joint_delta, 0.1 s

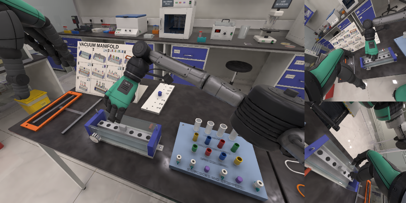R joints 95 -1 -75 56 118 -91 -113, 481 150 948, 12 37 -92, -96 27 -2, 22, tips 15 28 125, 24 65 126, 6 66 125, -10 41 66, -21 39 59. L joints 122 70 -59 131 96 -105 61, 368 210 1159, 1 0 -100, -100 0 -1, 96, tips 15 12 123, 21 -106 124, 4 -106 125, -13 -107 122, -28 -104 102. Torso joints 196. Base. Head 5 27. Camera 173 7 1256, 79 7 -61, 8 -100 -2

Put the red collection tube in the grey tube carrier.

R500498499497500500500501t500500500i500500500m500500500r500500500l500500500 L499503500500500501498500 B500502498
